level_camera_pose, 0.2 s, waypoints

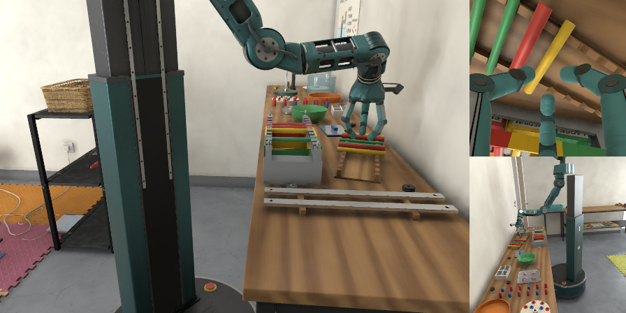R 357 271 962, 1 100 3, -36 3 -93, 34, tips 0 -25 153, 22 13 152, -22 13 152. Base. Camera 355, 0 33 94, 100 1 0
R589568491501600503464503407034t500500500i500500500m500500500 B500500500

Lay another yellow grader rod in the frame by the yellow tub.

hold
